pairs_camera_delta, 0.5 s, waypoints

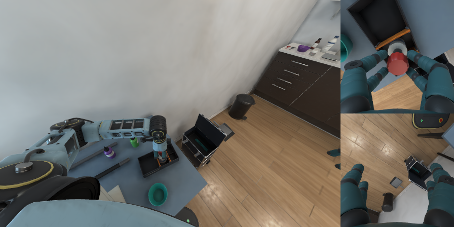R 509 136 286, 0 67 74, -95 -23 21, 112, tips 19 -66 131, 19 66 131, -19 66 131, -19 -66 131. L -46 198 601, 0 67 74, 5 -74 67, 32, tips 19 24 131, 19 -24 131, -19 -25 131, -19 25 131. Base. Head 18 48. Camera 1500, 0 -67 -74

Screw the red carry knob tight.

R: position x=+0 y=+0 z=+0 rotation rx=+0.1 ry=+0.1 rz=+0.0 | L: position x=+0 y=+0 z=+0 rotation rx=-0.1 ry=-26.7 rz=-29.6 grip=-10 thumb thumb_x=+0 thumb_y=-6 thumb_z=+0 index index_x=+0 index_y=+6 index_z=+0 middle middle_x=+0 middle_y=+7 middle_z=+0 ring ring_x=+0 ring_y=-8 ring_z=+0 | base forward=+0 left=+0 turn_left=+0.0
